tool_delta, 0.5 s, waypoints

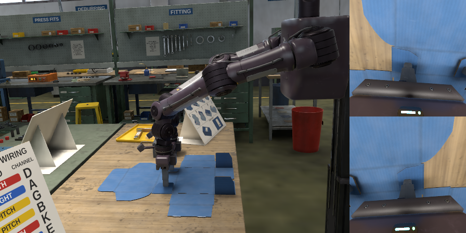R -40 552 1423, 0 100 0, 12 0 99, 0. L -61 550 1257, 0 100 0, 13 0 99, 0. Base. Camera 575, -1 23 97, 100 5 0

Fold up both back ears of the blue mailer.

R500501501500500500500 L499499501500500500501 B500500500
